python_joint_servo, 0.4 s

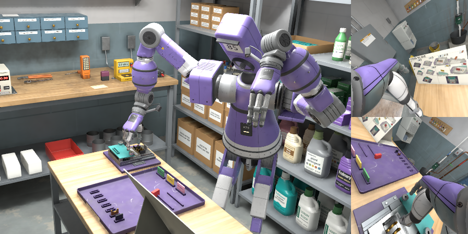R joints 13 137 -76 133 104 41 4, 218 -466 94, 0 0 -100, 99 -12 0, 43, tips 15 7 124, 15 87 125, 6 43 74, -10 40 66. L joints 126 25 -48 84 59 -114 43, 569 123 454, 0 0 -100, -100 0 0, 96, tips 15 12 123, 21 -106 124, 4 -106 125, -13 -107 122. Torso joints 413. Base. Camera 1639 302 834, -87 -35 -35, -39 92 4
right.servo_j([0.233, 2.386, -1.322, 2.326, 1.813, 0.710, 0.075])
right.gripper.move(0.043)
right.move_thumb(0.015, 0.007, 0.124)
right.move_index(0.015, 0.087, 0.125)
right.move_middle(0.006, 0.043, 0.074)
right.move_ring(-0.010, 0.040, 0.066)
left.servo_j([2.204, 0.436, -0.829, 1.473, 1.033, -1.983, 0.753])
left.gripper.move(0.096)
left.move_thumb(0.015, 0.012, 0.123)
left.move_index(0.021, -0.106, 0.124)
left.move_middle(0.004, -0.106, 0.125)
left.move_ring(-0.013, -0.107, 0.122)
torso.move(0.413)
base.move(0.000, 0.000, 0.000)

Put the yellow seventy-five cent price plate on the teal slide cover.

right.servo_j([0.155, 2.362, -0.964, 2.428, 1.757, 0.541, -0.211])
right.gripper.move(0.032)
right.move_thumb(0.015, 0.012, 0.124)
right.move_index(0.015, 0.080, 0.125)
right.move_middle(0.006, 0.043, 0.073)
right.move_ring(-0.010, 0.040, 0.065)
